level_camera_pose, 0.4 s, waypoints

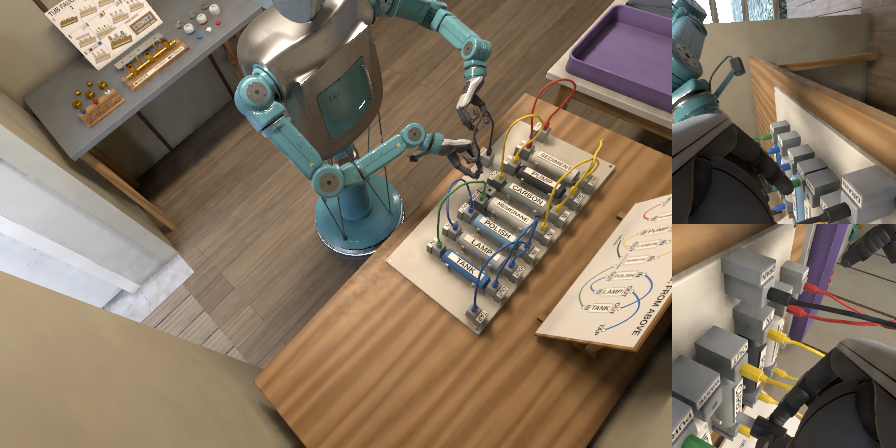R 222 1011 676, 50 44 -74, 82 3 57, 3, tips 16 34 124, 17 59 125, 7 45 63. L 262 1008 852, 45 63 -63, 81 0 59, 18, tips 15 -24 124, 15 -70 126, 6 -44 74. Base. Camera 1147, -18 87 47, 98 20 0
R555753419550544426582503557003t500500500i500500500m500500500 L565752463545563437581500559018t500500500i500500500m500500500 B500500500

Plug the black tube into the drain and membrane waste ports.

R565757415549545426582506558000t501515495i502486495 L568745473545563437581500558018
